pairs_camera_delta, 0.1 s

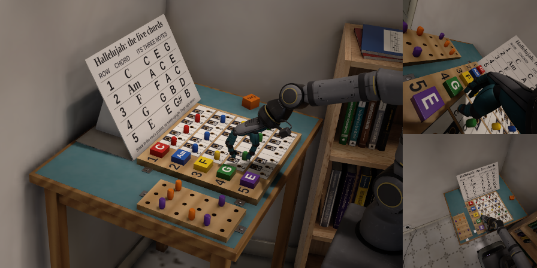R 106 53 1549, -11 85 52, -98 -18 9, 25, tips 12 21 104, 20 59 105, 5 58 105. Base. Camera 918, 7 -85 -52

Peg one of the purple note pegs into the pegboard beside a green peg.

position x=-21 y=+31 z=-55 rotation rx=+1.1 ry=-10.9 rz=-8.0 grip=+1 thumb thumb_x=+0 thumb_y=+0 thumb_z=+0 index index_x=+0 index_y=+1 index_z=+0 middle middle_x=+0 middle_y=+0 middle_z=+0 | base forward=+0 left=+0 turn_left=+0.0
